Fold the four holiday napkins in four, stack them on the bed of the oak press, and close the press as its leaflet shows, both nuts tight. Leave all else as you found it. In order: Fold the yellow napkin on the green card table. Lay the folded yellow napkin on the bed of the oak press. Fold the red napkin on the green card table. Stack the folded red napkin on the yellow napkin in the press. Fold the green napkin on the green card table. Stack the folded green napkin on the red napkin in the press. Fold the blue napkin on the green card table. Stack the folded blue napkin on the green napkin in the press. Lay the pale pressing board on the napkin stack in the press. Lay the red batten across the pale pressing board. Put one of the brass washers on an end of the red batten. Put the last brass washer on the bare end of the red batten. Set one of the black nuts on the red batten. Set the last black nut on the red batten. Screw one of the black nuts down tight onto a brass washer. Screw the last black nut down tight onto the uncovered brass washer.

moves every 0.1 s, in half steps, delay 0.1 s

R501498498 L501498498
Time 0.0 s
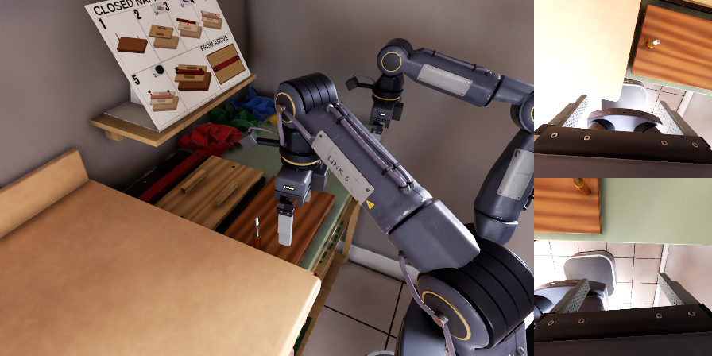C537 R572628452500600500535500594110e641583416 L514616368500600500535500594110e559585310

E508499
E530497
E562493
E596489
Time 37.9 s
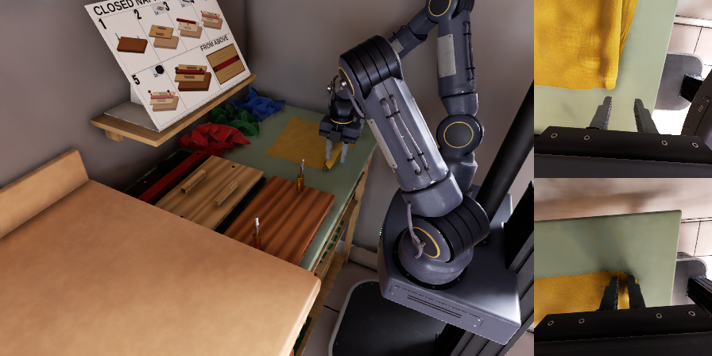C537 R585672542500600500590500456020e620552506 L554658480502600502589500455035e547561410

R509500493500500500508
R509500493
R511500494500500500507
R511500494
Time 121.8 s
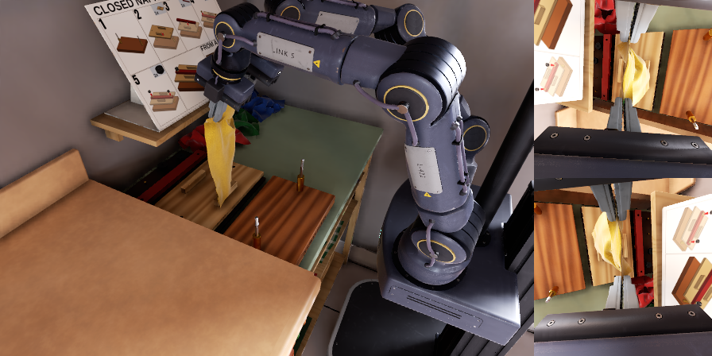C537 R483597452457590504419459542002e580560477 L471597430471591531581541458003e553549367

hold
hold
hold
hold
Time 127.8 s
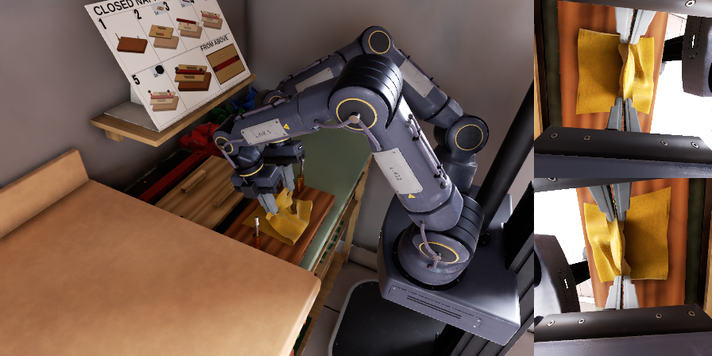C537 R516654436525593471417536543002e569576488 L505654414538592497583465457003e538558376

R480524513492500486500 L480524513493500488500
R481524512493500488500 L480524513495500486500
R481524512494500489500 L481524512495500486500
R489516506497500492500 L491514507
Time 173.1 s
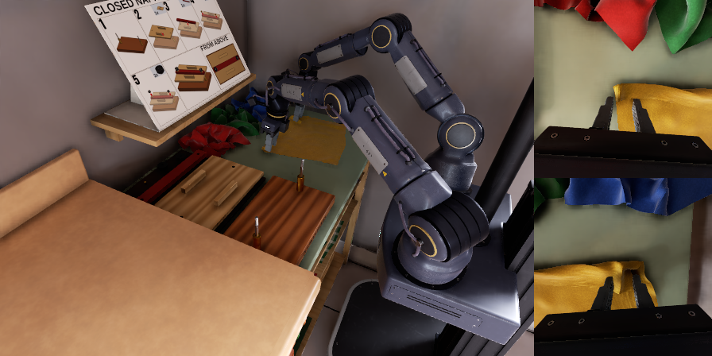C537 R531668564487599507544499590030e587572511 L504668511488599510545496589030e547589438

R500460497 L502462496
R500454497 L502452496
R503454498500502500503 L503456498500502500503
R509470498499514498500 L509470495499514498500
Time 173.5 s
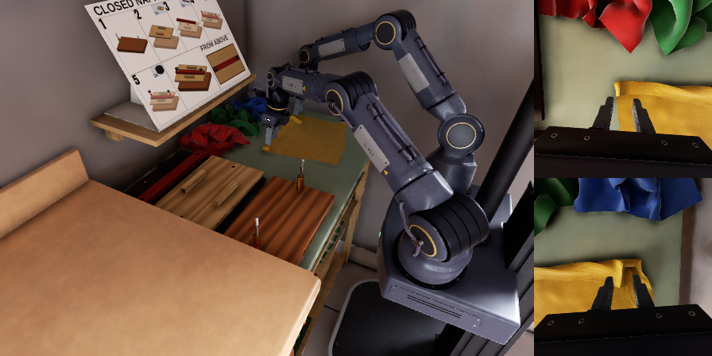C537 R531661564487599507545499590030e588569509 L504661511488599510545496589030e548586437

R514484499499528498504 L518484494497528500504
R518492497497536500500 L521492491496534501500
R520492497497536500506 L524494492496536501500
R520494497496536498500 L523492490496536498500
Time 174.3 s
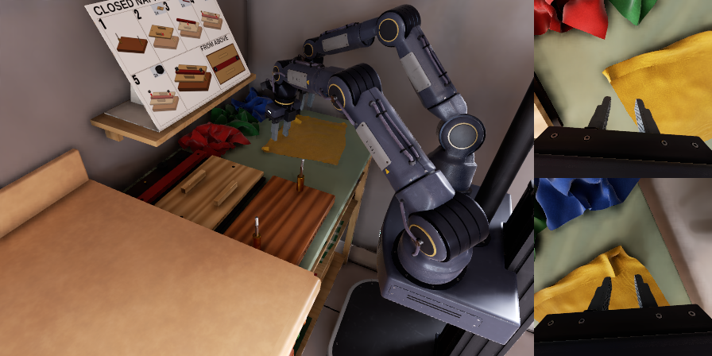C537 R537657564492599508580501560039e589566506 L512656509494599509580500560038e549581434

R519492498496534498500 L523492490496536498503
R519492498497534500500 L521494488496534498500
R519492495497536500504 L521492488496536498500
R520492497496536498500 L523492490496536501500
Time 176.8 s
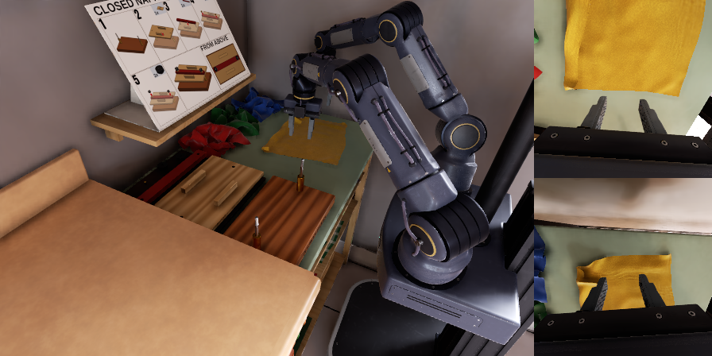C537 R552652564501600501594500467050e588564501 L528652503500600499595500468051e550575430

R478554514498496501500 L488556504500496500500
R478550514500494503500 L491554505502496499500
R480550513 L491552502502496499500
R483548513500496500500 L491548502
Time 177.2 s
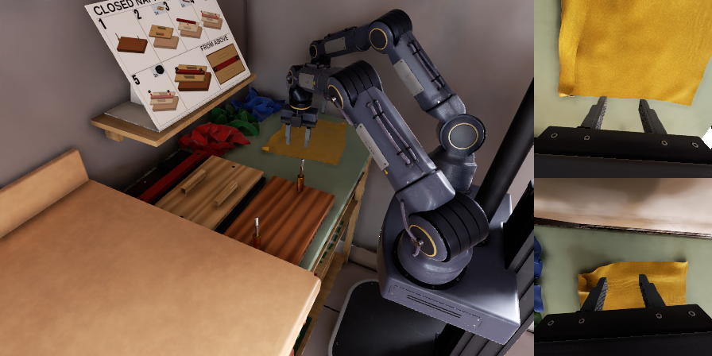C537 R547662567500600500595500470050e584570505 L526662504500600499595500470051e548580432

R489534506 L494534502
R496520501 L497520500
R499512498 L500514497
R500512497 L502512496
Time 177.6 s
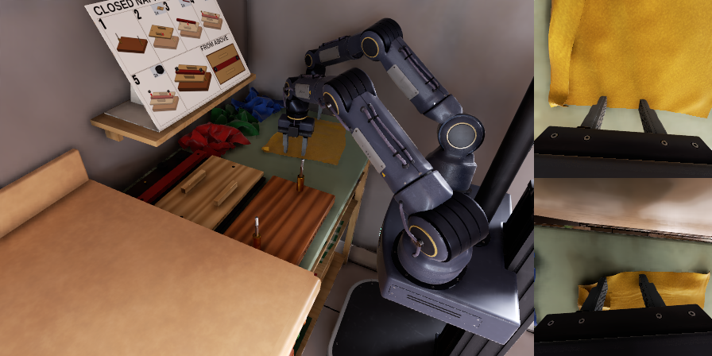C537 R545670569500600500596500471050e581576509 L525670505500600500596500471051e546584434

hold
L502502499500500500497
hold
hold
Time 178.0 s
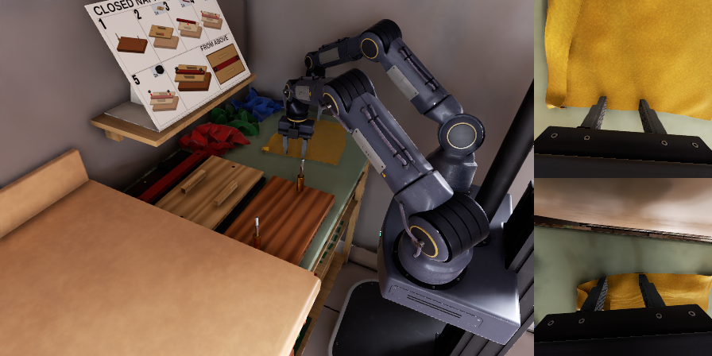C537 R545672569500600500596500471050e580577509 L525672505500600500596500471051e546585435

hold
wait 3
R502502496500500500493 L502502496500500500495
hold
hold
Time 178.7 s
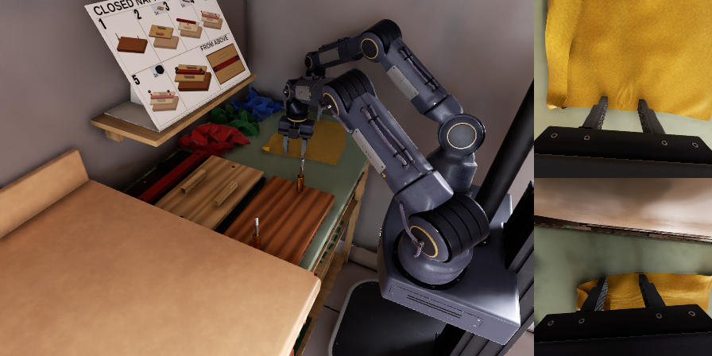C537 R545672569500600500596500471050e580577509 L525672505500600500596500471048e546585435

R502502499500500500504
hold
R502502496
R502502496500500500494 L502502499500500500494
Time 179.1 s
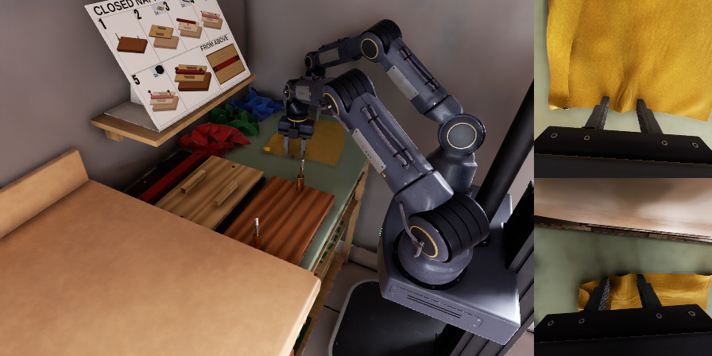C537 R545672569500600500596500471043e580577509 L525672505500600500596500471043e546585435

hold
R502502496500500500493
hold
hold
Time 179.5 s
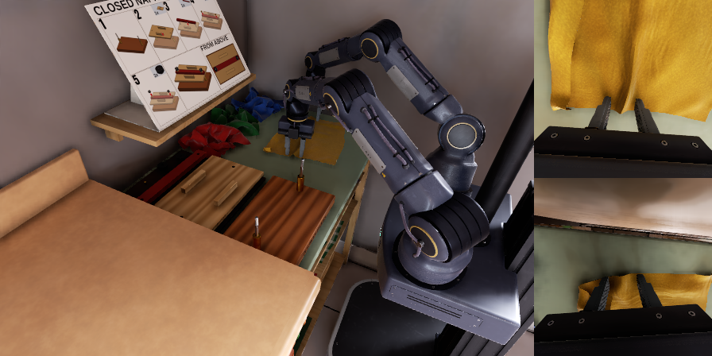C537 R545672569500600500596500471038e580577509 L525672505500600500596500471037e546585435

R500502497
R500502497500500500493 L502502496500500500493
hold
hold
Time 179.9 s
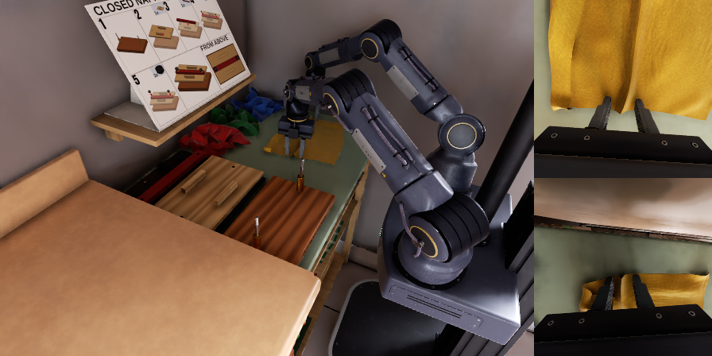C537 R545672569500600500596500471030e580577509 L525672505500600500596500471037e546585435

hold
R500502497500500500494 L502502499500500500494
hold
hold
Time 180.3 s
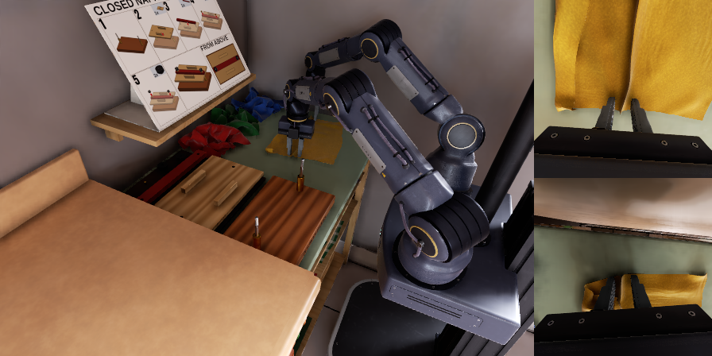C537 R545672569500600500596500471024e580577509 L525672505500600500596500471024e546585435

hold
R502502496500500500494 L500502497500500500493
hold
hold
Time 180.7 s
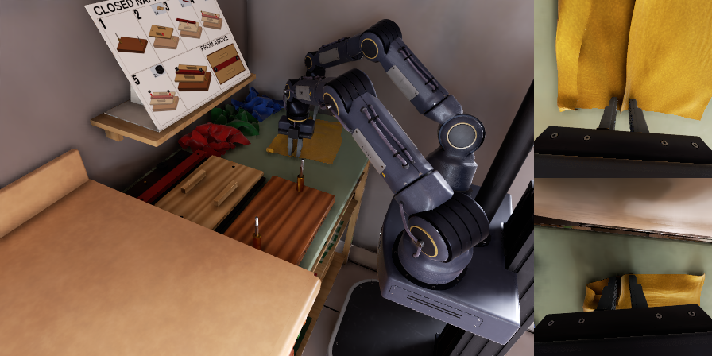C537 R545672569500600500596500471018e580577509 L525672505500600500596500471018e546585435

hold
R502502496500500500493 L502502496500500500494
hold
hold
R500502497500500500496 L500502497500500500496
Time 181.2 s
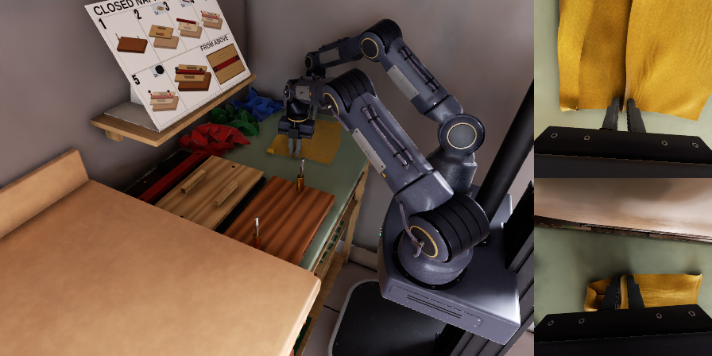C537 R545672569500600500596500471012e580577509 L525672505500600500596500471012e546585435

hold
R502502499500500500495 L502504499500500500495
hold
hold
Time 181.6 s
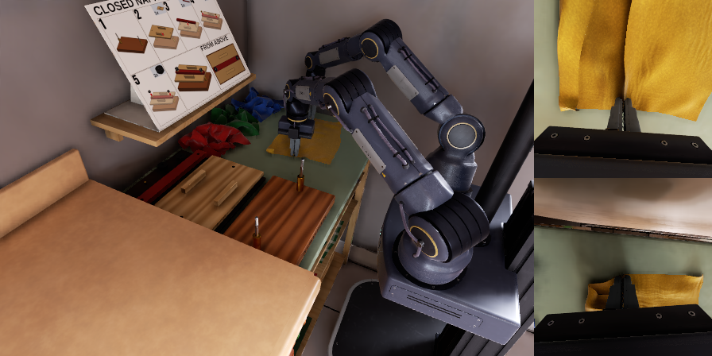C537 R545672569500600500596500471002e580577509 L525672505500600500596500471002e546585435

hold
R502500496 L500502497
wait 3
R503486498 L502488496
R503472498500502500500 L501474494
R500462497 L501462494500502500500
R499460496500502500500 L499460493500504500500
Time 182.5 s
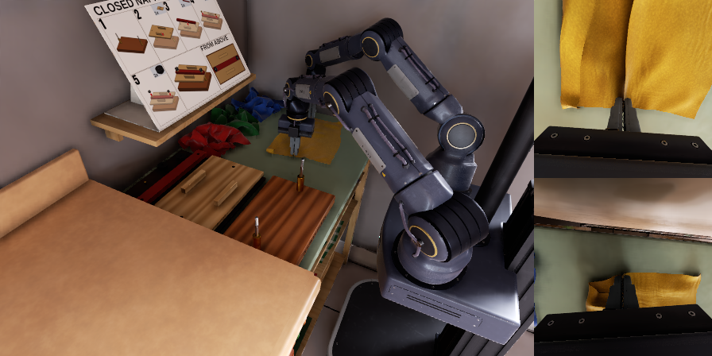C537 R545669569500600500596500471002e581576508 L524669505500600500596500471002e546583434

R499454493501504504500 L492454493504504502500
R498448491503506508500 L487450493506504505500
R497444490505506509500 L484446492506506508500
R496446488505506509500 L484446495507506509500
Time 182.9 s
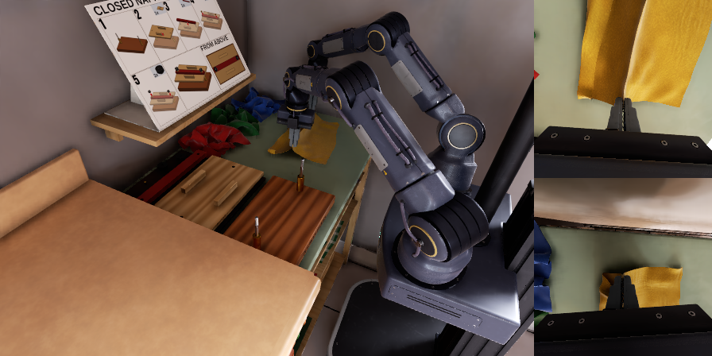C537 R544660569497600501595503468002e584570506 L523660504498600502595503469002e547578431

R496444488505506509500 L482444493507506509500
R497446487505506509500 L483446491508506507500
R496444488505506509500 L484446492508506507500
R496446488505506509500 L482446493507506509500
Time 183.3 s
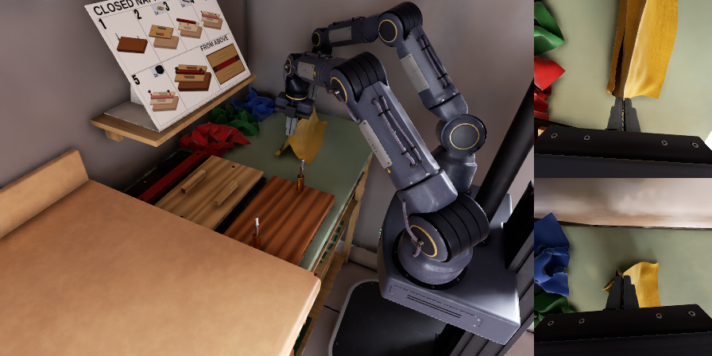C537 R543649566490599505593511464002e589563501 L519649503492599507593510465002e548572426

R491448492503506510500 L479448499509506511500
R488452494504506512500 L474454500509506511500
R488454497505506514500 L471456502509506511500
R488456497505506514500 L471456502509506511500
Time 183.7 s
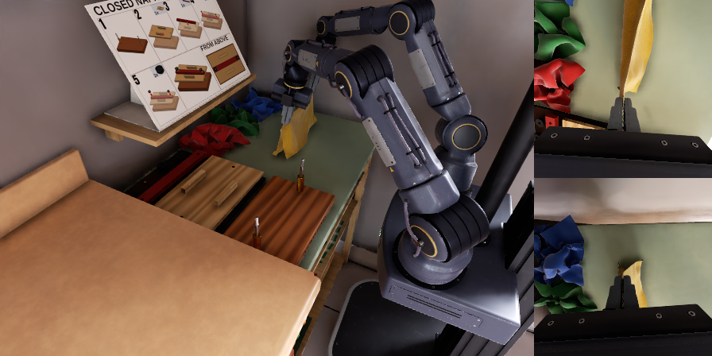C537 R542638565483598508590519461002e594558498 L515639503486598514590518462002e549568421

R488456497505506514500 L474456502510506513500
R486458495504506512500e511488484 L476458501510506513500
R492472496503504508500 L484470499
hold
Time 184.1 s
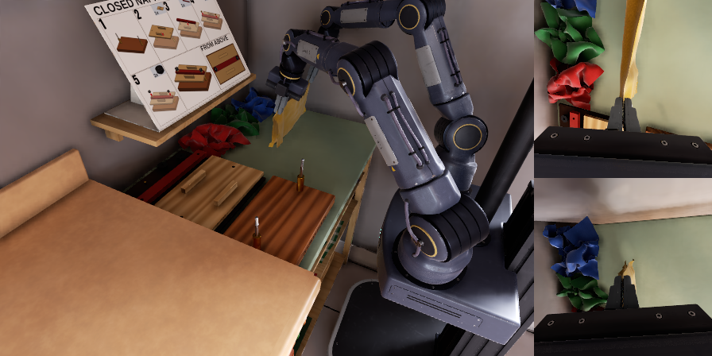C537 R539629565474596512586528458002e598555495 L509630504478595521587529459002e549565418

hold
hold
R502498496
hold
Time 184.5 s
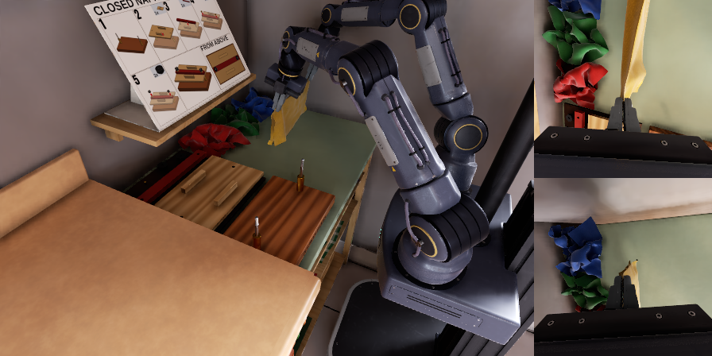C537 R538628565473596513585530457002e598554495 L508628504478595521586529459002e549565418

hold
hold
hold
hold
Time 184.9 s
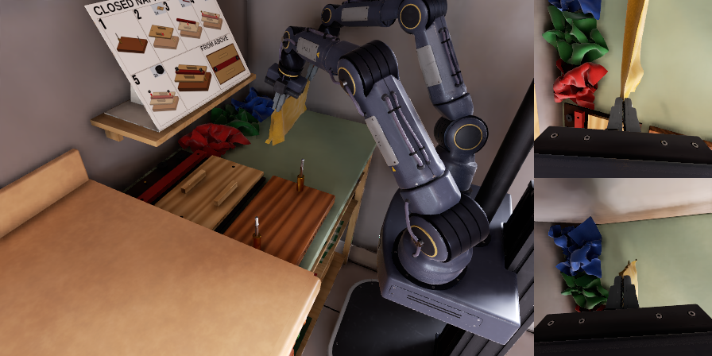C537 R538628565473596513585530457002e598554495 L508628504478595521586529459002e549565418

hold
hold
hold
hold
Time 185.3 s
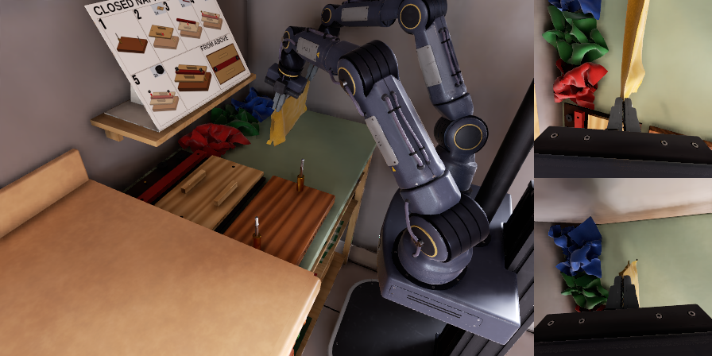C537 R538628565473596513585530457002e598554495 L508628504478595521586529459002e549565418

hold
hold
hold
hold
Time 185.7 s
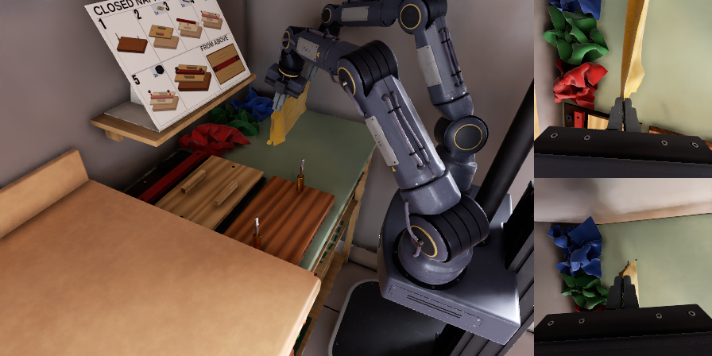C537 R538628565473596513585530457002e598554495 L508628504478595521586529459002e549565418

hold
hold
hold
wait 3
R502512496501500502500 L503512498501500502500
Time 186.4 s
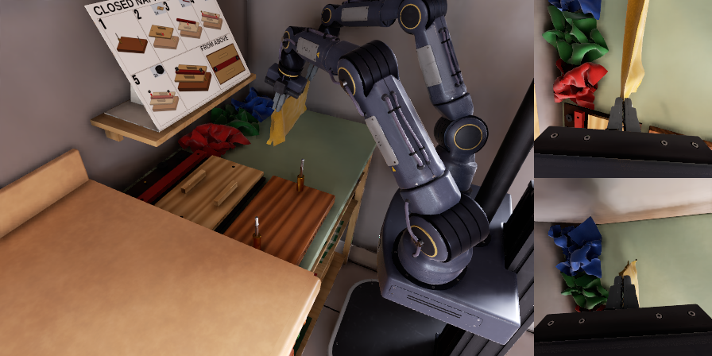C537 R538628565473596513585530457002e598554495 L508628504478595521586529459002e549565418

R504526495 L508528497
R505532494502498503500 L508534497501500504500
R509532493501498504500 L511532494
R529530482502500506500 L531530484501498507500
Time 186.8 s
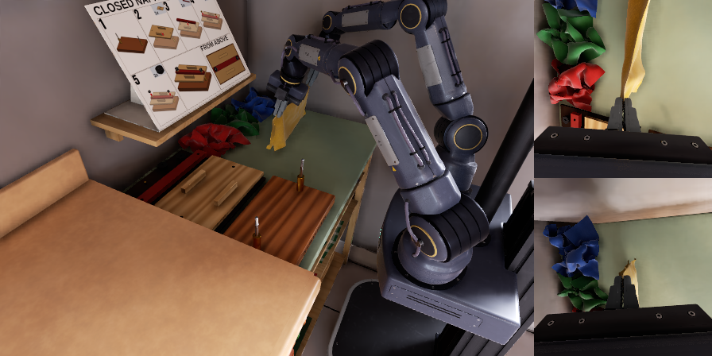C537 R539634564472595514585531458002e599554495 L509634504476595522586531459002e549565418

R552528472505500509500 L552528472501498512500
R564522465506500511500 L564524465501500514500
R566524464506500511500 L564524465500500513500
R563526467506500511500 L563526467501498512500
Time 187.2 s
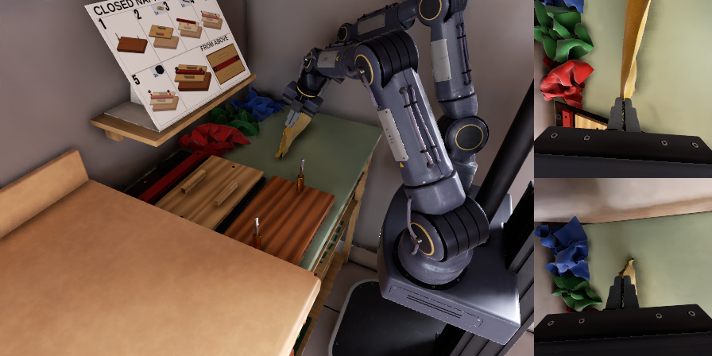C537 R550640559465592517583538459002e609549493 L520640498468592522583538460002e556559415

R561526468505500509500 L561526468501498512500
R558532470505500509500 L557532469501500512500
R549538475506500511500 L547538476503500510500
R543542477506500511500 L543544477503498510500
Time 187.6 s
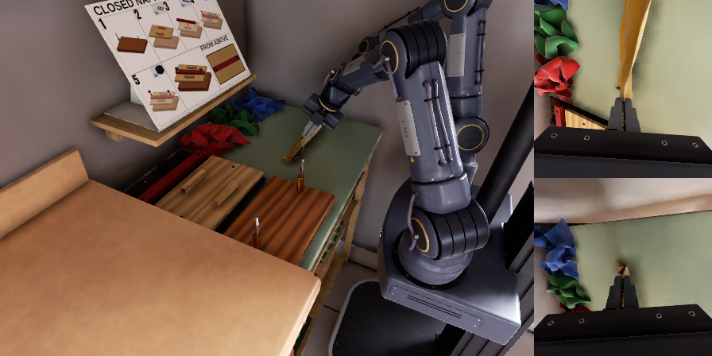C537 R562647553459589520580546461002e623546493 L532647492460589523580546461002e566553413

R541542478505500509500 L543544477503498510500
R541542478505500509500 L543542477504500512500
R541542478504500512500 L543542477504500512500
R537536479505500509500e527508522 L538536481503500510500
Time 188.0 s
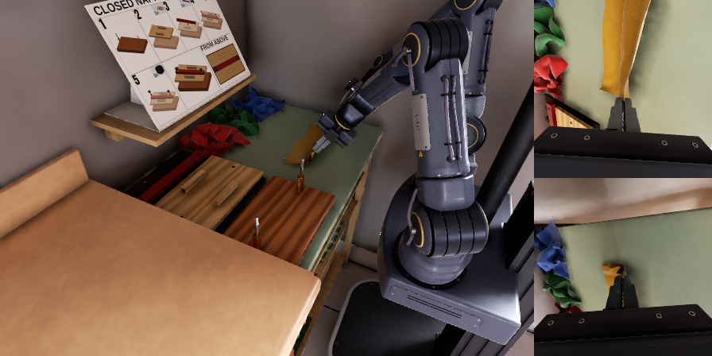C537 R571657549452585523576553463002e631546496 L541657488453585525576553463002e577553417

R535532483503500508500 L532532483502500509500
R529528482503500508500 L529528482502498509500
R527524486505500506500 L526524485503498508500
R525518486505500506500 L525518486503500508500
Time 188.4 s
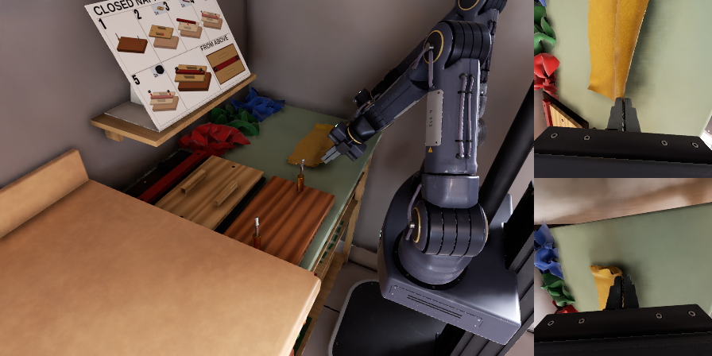C537 R577664545447581525573558464002e636549501 L548664485447581526573559464002e589554421

R521516488503500508500 L520516487502500506500
R521516488503500508500 L521516488504500505500
R521516488505500506500 L521518488503500508500
R520514490505500506500 L521516488503500508500
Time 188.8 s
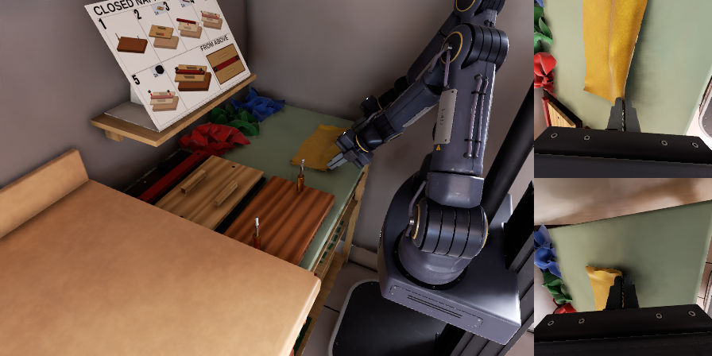C537 R582668543444578527570563465002e637550504 L552667482444578528570562466002e599557424

R512508493
hold
R500498497 L500498497
hold
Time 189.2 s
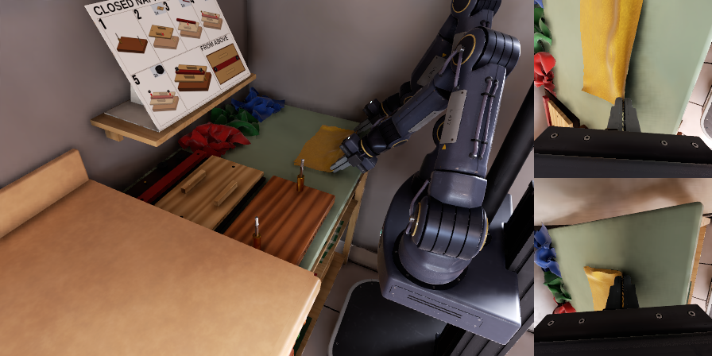C537 R584669542442576528568565466002e636551505 L554669481442576528569565466002e606559425

R502498499500500500512 L502500499500500500512
R502498499 L500500497
R502498499502500499516 L502500496500502500516
R502496499 L502496496
R503496498
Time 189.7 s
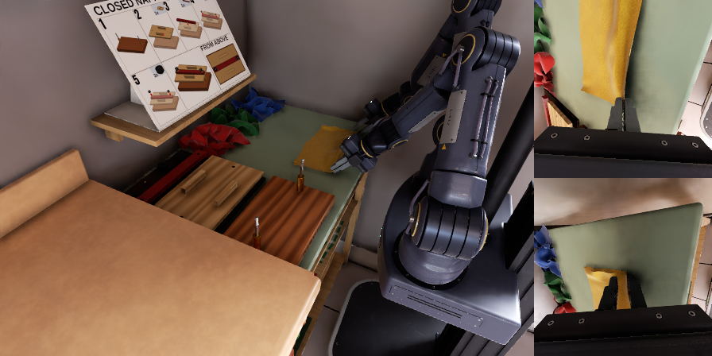C537 R584669542442576529568565466017e636551505 L554669481442577529569564466002e606559425

hold
Re485498497 L500498497
Re474496495
Re469496493
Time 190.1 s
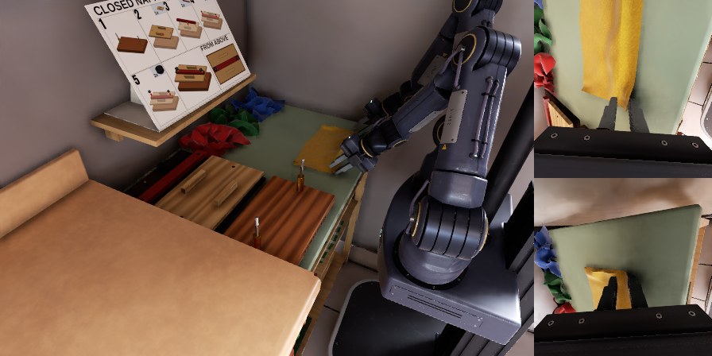C537 R585669542443577529569564466018e635550504 L554669481442577529568564466018e606559425

Re469498493
Re469498493
Re465500491
Re460500491
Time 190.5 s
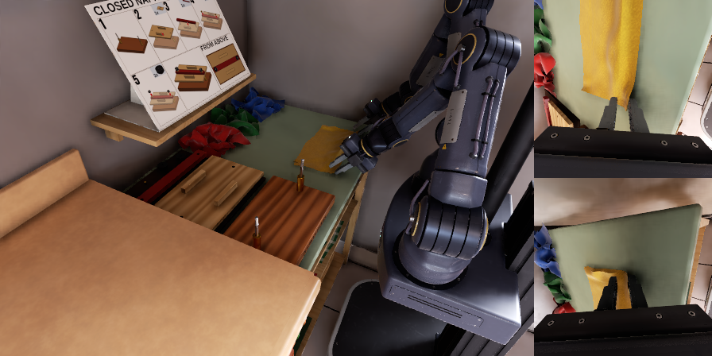C537 R584669542442577529569564466018e629549503 L554669481442577529568564466018e606559425

Re457502490
Re451502490
Re446506486
R500498497500500500504e441508485 L502498499502500499504
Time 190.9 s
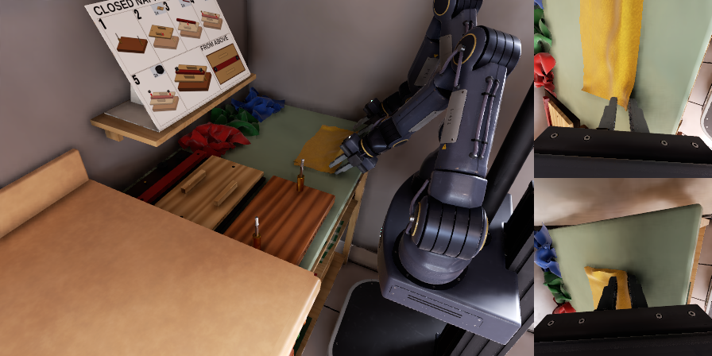C537 R584669542442577529569564466018e620549501 L554669481442577529568564466018e606559425

Re457506487
R499494498 L499496498
R508494494499500498500 L508494494499500498500
R521494488498500494500 L520494487496500495500
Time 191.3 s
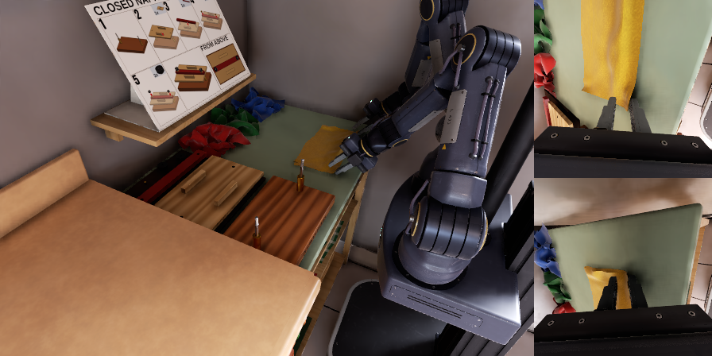C537 R584668542442577528569564466021e612550498 L554669481443577529569564466022e606558424

R529496485495500491500 L528496484495500491500
R528496484494500489500e519488482 L528498484494500489500
R521484484491500485500e519482462 L523486487492500483500
R511468489487498477500e511476439 L514468492489500476500
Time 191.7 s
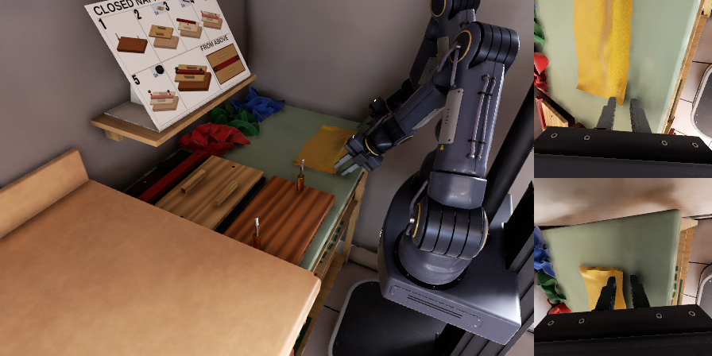C537 R589668540447581526572559464022e617548495 L559668479447581527572559464022e601555421

R505454496488500471500e469482418 L505452494487498470500
R506450498487500467500e417500410 L504450495484500469500
R508456497488502471500e418508424 L505458496488500474500
R508478497e460508465 L505480496495500486500
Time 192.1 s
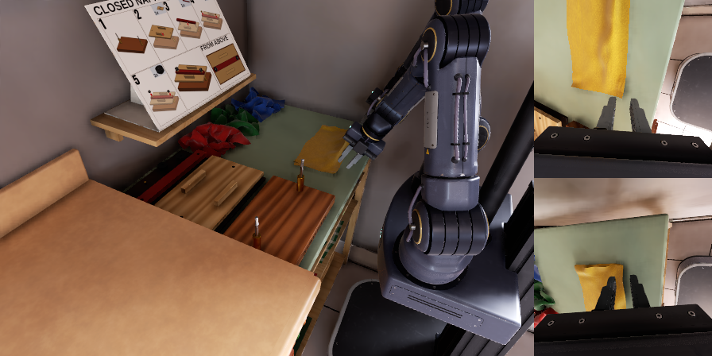C537 R591659539463591518582541460022e611545479 L561660478464591518582540460022e581550412

hold
hold
hold
L499498498
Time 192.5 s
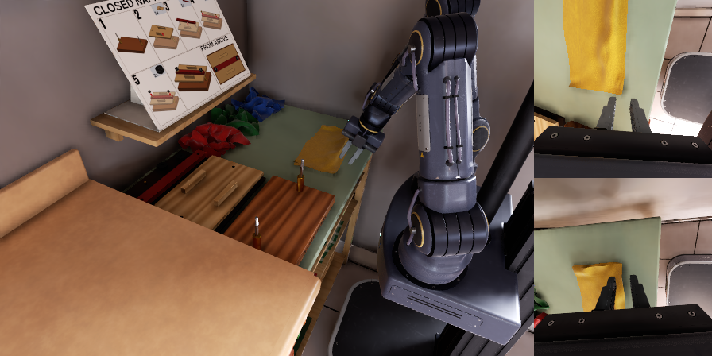C537 R592657539469594515584535458022e606546475 L562657477469594516584534459022e577549410

R498498497500496500505 L498498501499502498505
R494494492502486496500 L487492510495512496500
R489492489504474492509 L478486520491522495509
R485492487507468489500 L472482526491528495500
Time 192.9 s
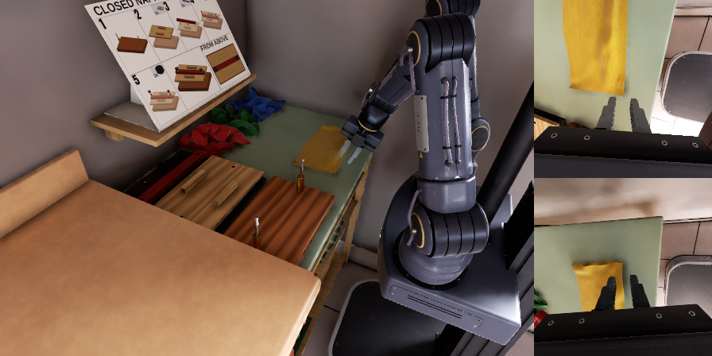C537 R591657538469594514586534462022e606546475 L561657478471594515583533455022e575550410

R485492487505466491510 L472484526489528493514
R485490487505466491500 L472484526489528493500
R485490487505466491505 L470484526489528493505
R485490487507466489500 L470482526489528493500
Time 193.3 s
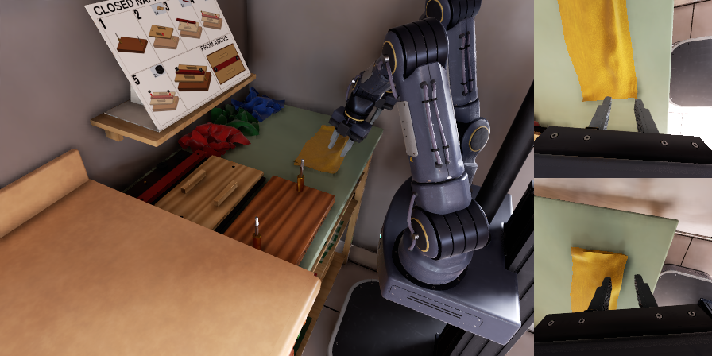C537 R588655536473596511595528485036e605546472 L554653485479597513574524437036e565553412

R485490487507466489504 L470482526489528493504
R485490487504466489500 L472484526491528495500
R486490488504466489505 L474484525491528495505
R486492488505466491500 L471482525489528493500
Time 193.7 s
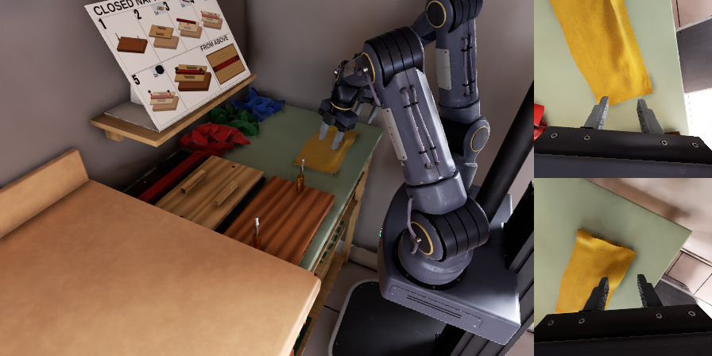C537 R584653534478597509597521511045e604546469 L548650490486599509560516421045e557558415

R486492485505468491500 L472486526489528493500
R484500479505468494500 L483498531492530493500
R480508475506466495500e501498492 L493512533495532494500
R482512473506468498500e504498495 L500518536498534494500
